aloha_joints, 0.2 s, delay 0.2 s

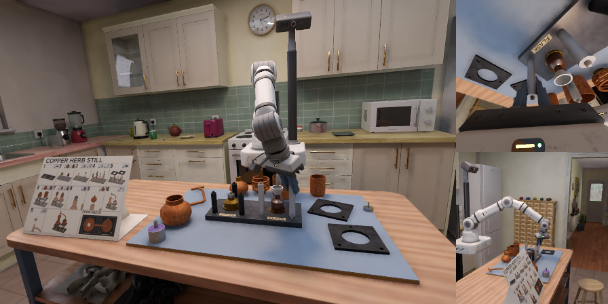R joints -9 54 69 19 75 -140, 654 170 133, -33 27 -90, -63 -78 0, 18. Torso joints 583. Base. Camera 1360 196 402, -93 -30 -20, -29 95 -7
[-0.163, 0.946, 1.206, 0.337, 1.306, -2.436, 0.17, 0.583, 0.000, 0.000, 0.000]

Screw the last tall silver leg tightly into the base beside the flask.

[-0.164, 0.955, 1.207, 0.338, 1.297, -2.439, 0.08, 0.583, 0.000, 0.000, 0.000]
